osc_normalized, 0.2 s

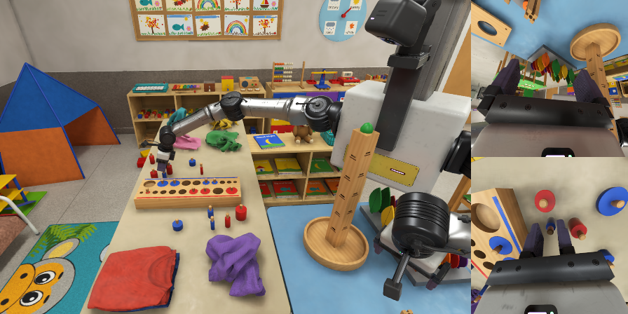R 368 -832 76, 20 -19 -96, -70 -71 0, 27. L 381 162 287, -40 7 -91, -18 -98 0, 94. Base. Camera 885 141 754, -63 -59 -51, -69 73 0

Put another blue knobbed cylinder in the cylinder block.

[-0.001, -0.002, -0.055, 0.000, 0.000, 0.000, 0.61, 0.000, 0.000, 0.000, 0.000, 0.000, 0.000, -1.00, 0.000, 0.000, 0.000]
